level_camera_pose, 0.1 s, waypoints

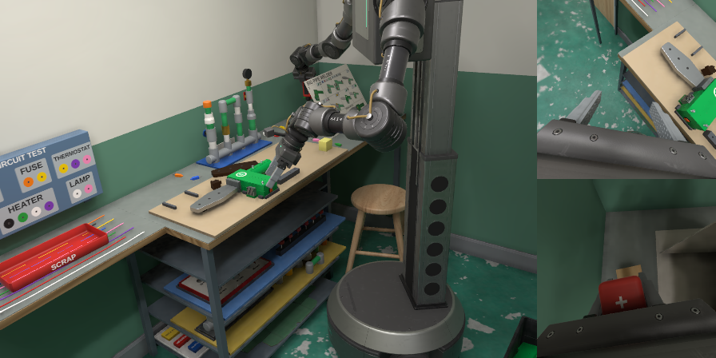R 162 624 2529, 22 87 45, 91 -1 -42, 42. L -45 611 1359, -57 82 -2, -2 1 100, 84. Base. Camera 797, -3 41 91, 100 8 0
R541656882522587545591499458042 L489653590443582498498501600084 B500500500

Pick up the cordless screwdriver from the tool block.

R541642882521587545591500458032 L489653590443582499499500600084
